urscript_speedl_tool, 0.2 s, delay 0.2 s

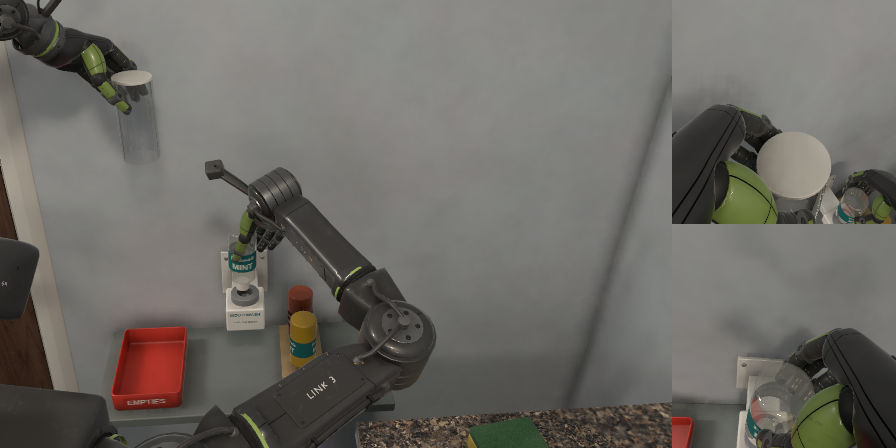R -133 660 994, -39 92 9, 23 1 97, 42, tips 15 17 124, 21 75 125, 4 73 125, -12 67 122, -27 69 109. L -296 386 978, 58 82 -4, -6 -1 -100, 51, tips 16 -13 125, 22 -80 125, 4 -78 125, -12 -71 122, -27 -72 109. Camera 926, 2 52 85, 100 -4 0

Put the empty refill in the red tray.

speedl(in_tool([0.116, -0.083, 0.102, 0.00, 0.00, 0.00]), a=5) # right
rq_move(182) # right
set_thumb([0.000, 0.000, 0.000]) # right
set_index([0.000, 0.000, 0.000]) # right
set_middle([0.000, 0.000, 0.000]) # right
set_ring([0.000, 0.000, 0.000]) # right
set_little([0.000, 0.000, 0.000]) # right
speedl(in_tool([0.000, 0.000, 0.000, 0.00, 0.00, 0.00]), a=5) # left
rq_move(158) # left
set_thumb([0.000, 0.000, 0.000]) # left
set_index([0.000, 0.000, 0.000]) # left
set_middle([0.000, 0.000, 0.000]) # left
set_ring([0.000, 0.000, 0.000]) # left
set_little([0.000, 0.000, 0.000]) # left
